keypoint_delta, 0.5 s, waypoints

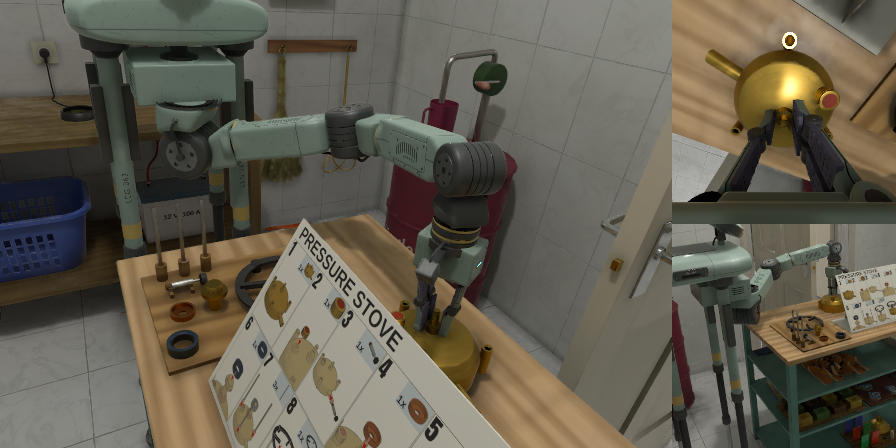R 184 462 551, 0 100 0, -81 1 59, 21. Base. Camera 563, 4 49 87, 100 -7 0

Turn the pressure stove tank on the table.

R500490500484500513517500487 B500500500
